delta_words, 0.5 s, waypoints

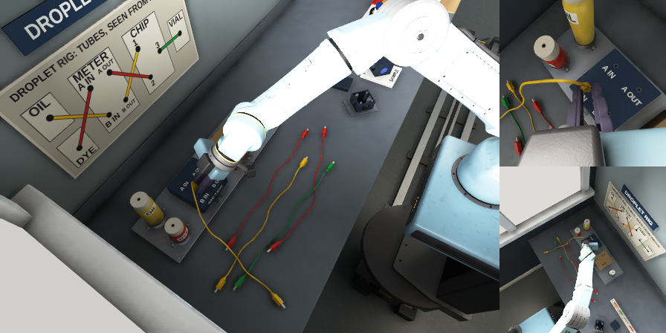R -155 608 317, -63 71 -33, -46 0 89, 12. Camera 1545, -5 85 52, 100 6 0

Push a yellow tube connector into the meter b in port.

R right 0 close 12
